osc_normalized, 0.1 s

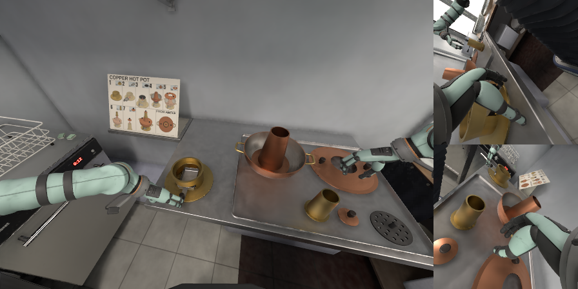R 433 -436 1008, 0 -1 -100, 49 87 -1, 30, tips 13 18 105, 20 61 105, 5 60 105. L 398 175 886, 25 -4 -97, 13 99 0, 80, tips 13 7 104, 20 -85 105, 6 -86 105. Base. Head 0 37. Camera 129 -1 1407, 74 0 -67, 0 -100 0

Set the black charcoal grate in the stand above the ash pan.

[-0.032, -0.043, -0.019, 0.000, 0.000, -0.042, 0.25, 0.000, 0.000, 0.000, 0.000, 0.000, 0.000, 0.000, 0.000, 0.000, -0.019, 0.000, 0.044, 0.000, 0.000, 0.000, -0.99, 0.000, 0.000, 0.000, 0.000, 0.000, 0.000, 0.000, 0.000, 0.000, 0.000, 0.000, 0.000, 0.000, 0.000]
